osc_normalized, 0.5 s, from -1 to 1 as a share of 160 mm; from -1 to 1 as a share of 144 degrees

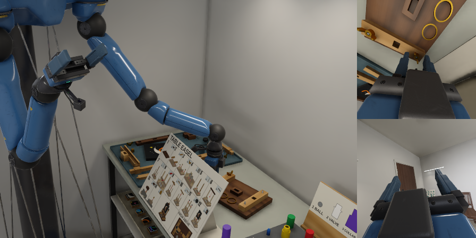R 528 -279 731, 80 -11 59, -14 -99 0, 94. L 590 361 72, -1 0 -100, 6 -100 0, 40. Base. Camera 1155 -900 943, -47 79 -40, 85 52 3

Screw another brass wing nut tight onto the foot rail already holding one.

[0.000, 0.000, 0.000, 0.000, 0.000, 0.000, -1.00, -0.001, 0.002, 0.000, 0.000, 0.000, 0.003, 1.00, 0.000, 0.000, 0.000]
